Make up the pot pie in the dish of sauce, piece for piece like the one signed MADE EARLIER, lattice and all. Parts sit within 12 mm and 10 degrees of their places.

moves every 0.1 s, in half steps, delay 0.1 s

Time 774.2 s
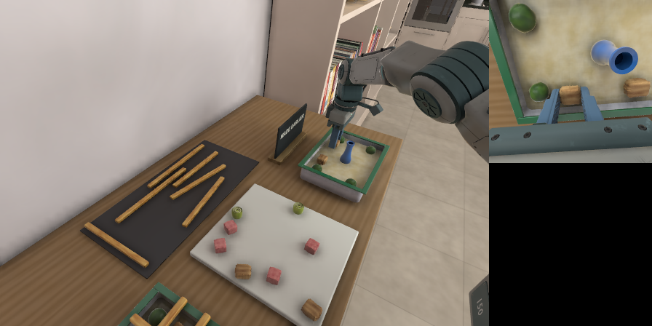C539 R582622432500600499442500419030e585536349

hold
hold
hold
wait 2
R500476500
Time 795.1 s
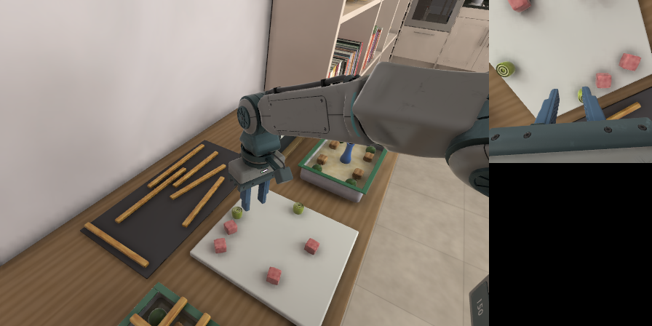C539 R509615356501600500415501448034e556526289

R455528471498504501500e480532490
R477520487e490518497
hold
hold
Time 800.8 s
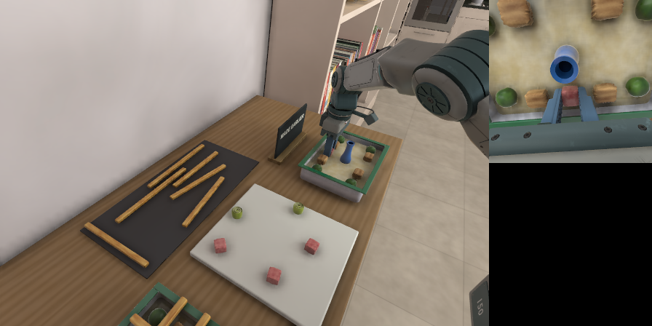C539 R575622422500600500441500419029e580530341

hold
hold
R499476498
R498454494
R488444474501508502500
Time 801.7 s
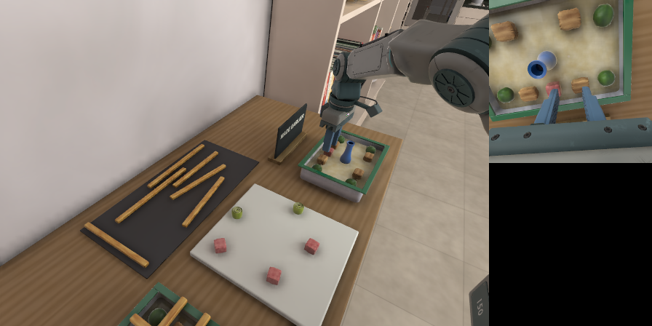C539 R569611410500600500430500429034e576520326

R452506405499534498500e471476424
R452506405500534500500e476480423
R452506405500536500500e477482421
R452504405500536500500e480484422
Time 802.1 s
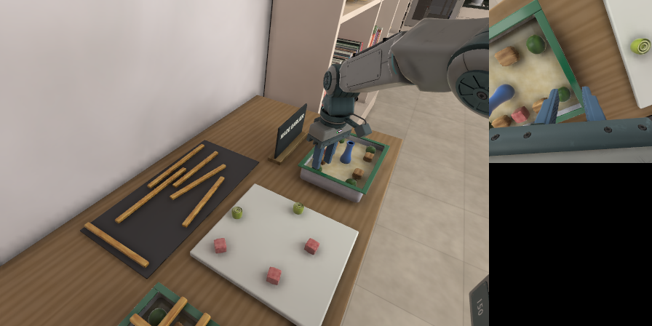C539 R557613387500600501412500453034e570515309

R451504404497534500500e483488422
R452506405498534501500e486492423
R452504405500536500500
R452504405500536500500
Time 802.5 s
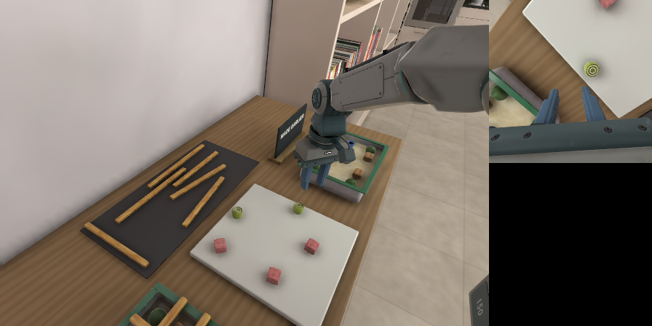C539 R548614370499600500404499474034e567513293

R452506405500534500500
R452506405500534500500
R452506405499536498500e493508422
R451506404497536500500e493512422
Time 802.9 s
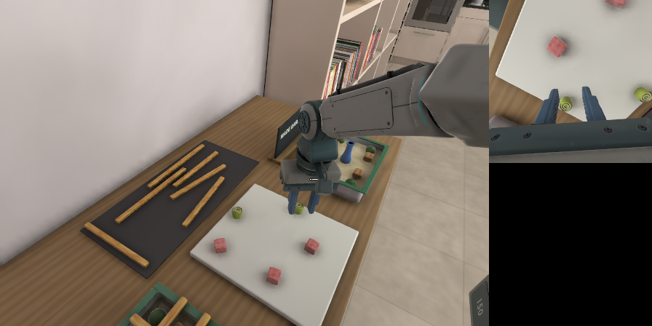C539 R538615350500600501400500499034e566513276

R452506405498534501500e497514424
R455506409500534500500
R456508413500532500500
R464516430500526500500
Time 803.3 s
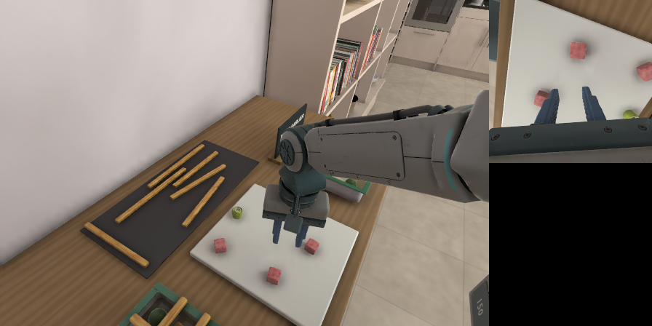C539 R528616330500600500403500525034e566516261

R476522453500518500500
R489516476
R497506492498502501500
hold
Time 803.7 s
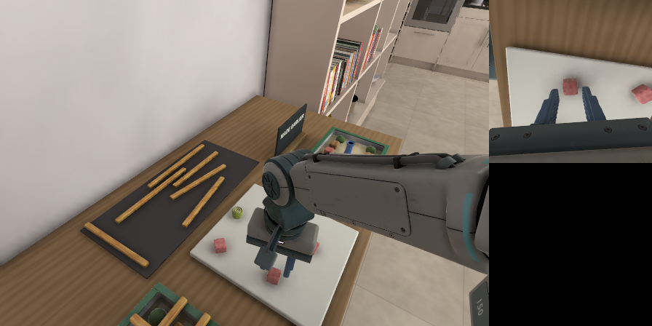C539 R523619321500600501406500535034e565518256

hold
R501516502500502500500
R501532502500502500497
R501536502
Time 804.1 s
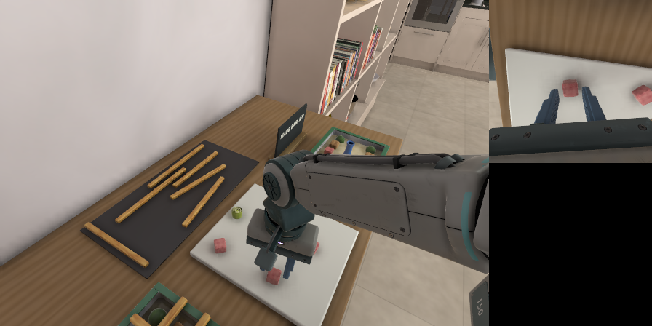C539 R523622321500600500407500536034e564520257

R500526500e489516499
R502514499
hold
hold
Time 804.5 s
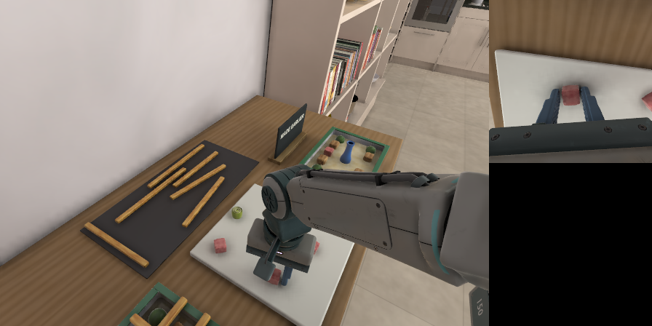C539 R523626321500600500407500536031e562522257

R498500501500500500497
hold
R500500500500500500497
hold
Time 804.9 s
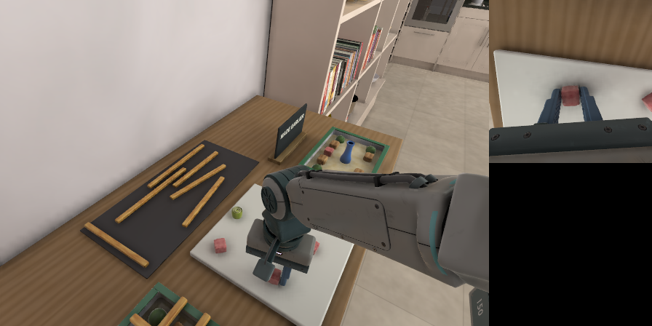C539 R523626321500600500407500536025e562522257

R500498500500500500497
hold
R500500500500500500497
hold
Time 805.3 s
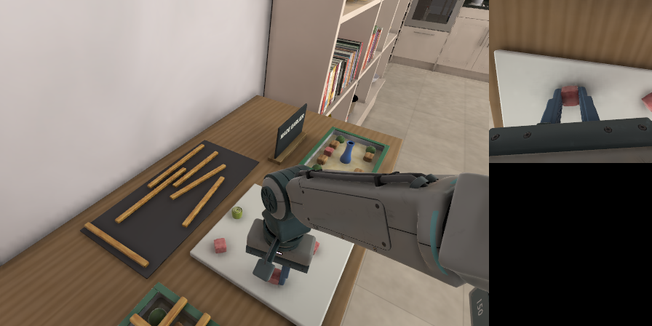C539 R523626321500600500407500536022e562522257

hold
hold
R502474503
R506452511500502500500
R522448536500504500500
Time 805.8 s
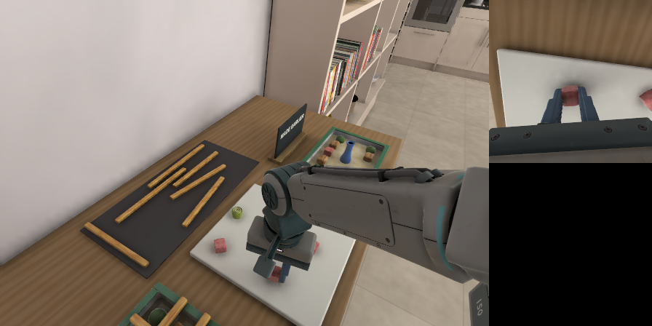C539 R524620322500600500407500537022e564519257

R543462565500506500500
R556476586500508500500e499486548
R560486595500510500500e493494556
R562492594500510500500e492496562
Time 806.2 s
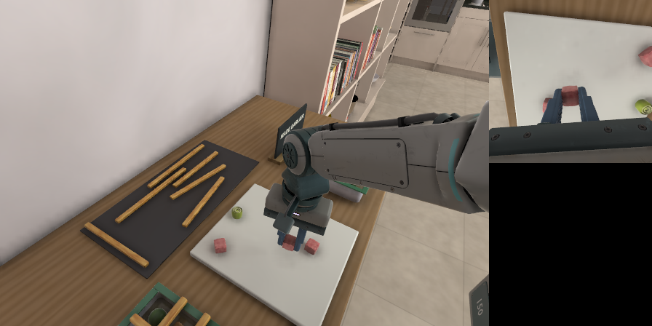C539 R534616338500600500409500542022e565516267

R560492595500510500500e493496566
R562490596500510500500e494500568
R560492595500508500500e495504572
R562492594502508499500
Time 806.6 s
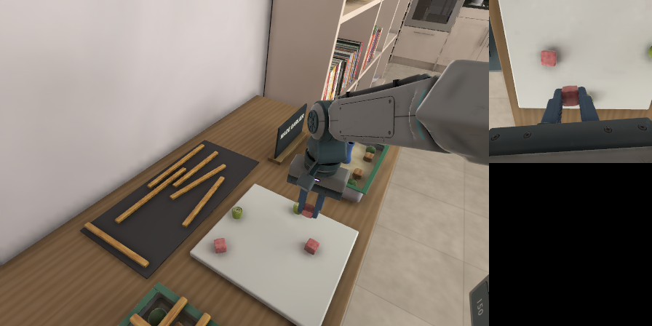C539 R547614358499600500412500548022e564516282

R562492594502510499500
R560492595500510500500
R560492595500508500500e503516579
R561492592500508500500e503520576
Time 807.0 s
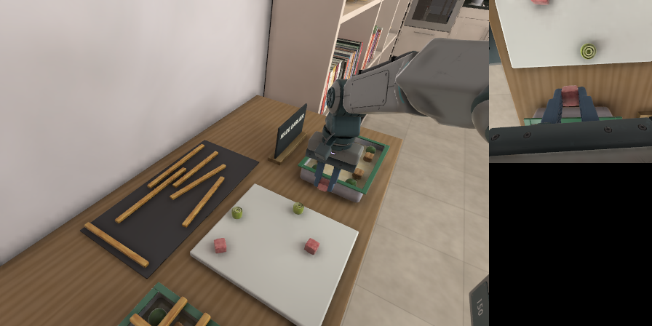C539 R561612378500600500416500554022e564517298

R557496587500510500500
R546508570500508500500
R533518550
R517514525502502499500
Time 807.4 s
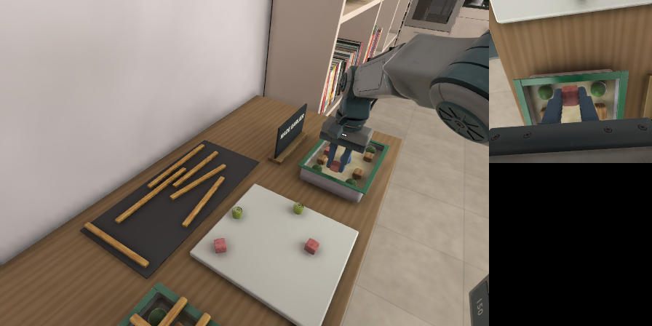C539 R571613393500600499418500558022e566522312

hold
hold
hold
R500520500
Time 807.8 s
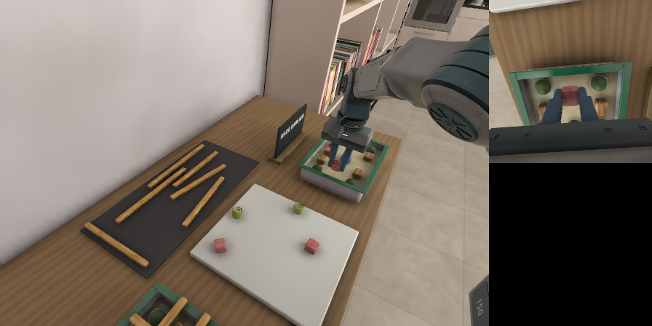C539 R571614394500600500419500558022e566522313

R502538499
R502540499
R499530498
R500516500
